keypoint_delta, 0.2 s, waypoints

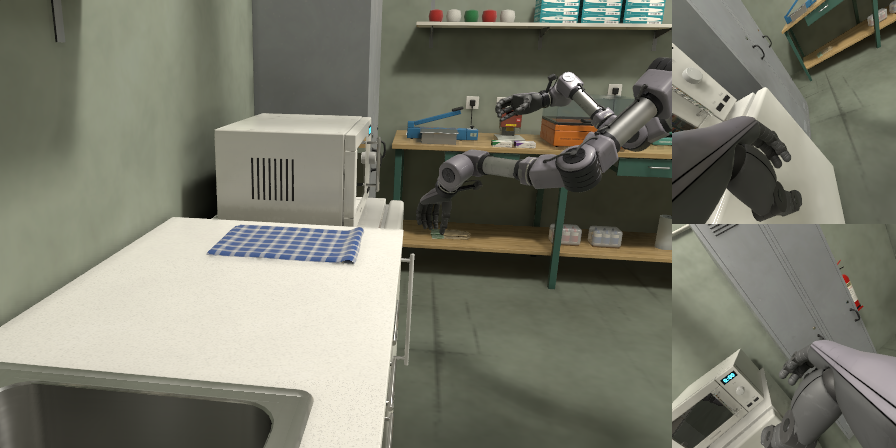R 623 170 2135, -69 34 -64, -68 0 73, 64, tips 15 7 124, 24 86 126, 5 86 125, -14 86 122, -36 87 109. L 318 493 1703, -1 100 0, 31 0 -95, 38, tips 15 -20 125, 23 -73 126, 5 -74 126, -13 -74 122, -34 -74 109. Base. Camera 1333, 0 28 96, 100 -2 0

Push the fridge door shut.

R500500500502500497496500504t500500500i500500500m500500500r500500500l500500500 L542486495504500495502500504t500501500i500500500m500500500r500500500l500500500 B500500500
